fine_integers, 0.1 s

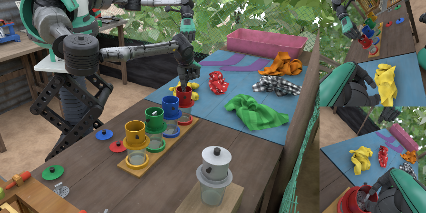R 506 -176 180, -1 -1 -100, 30 95 -1, 5, tips 15 33 125, 16 61 126, 7 44 74, -10 40 65, -22 40 59. L 507 196 221, 0 0 -100, 0 100 0, 5, tips 15 -32 124, 15 -61 125, 6 -44 74, -10 -40 66, -21 -39 60. Base. Camera 470 -1146 649, -6 86 -51, 100 6 -1
50571,-17577,18003,-4832,-30994,206,451,1478,3265,12461,1577,6079,12578,658,4351,7380,-1000,4039,6460,-2158,3963,5853,50693,19578,22092,-5,-31413,18,491,1485,-3243,12447,1543,-6117,12540,612,-4350,7382,-1006,-3982,6614,-2147,-3927,5956,0,0,0

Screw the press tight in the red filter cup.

50567,-17444,17966,2676,-31284,218,430,1498,3235,12462,1596,6006,12580,655,4382,7333,-1001,4042,6595,-2081,3970,5908,50727,19620,22069,-4,-31408,26,513,1501,-3251,12449,1508,-6185,12529,606,-4355,7396,-1010,-3974,6614,-2111,-3908,5974,3,-6,1
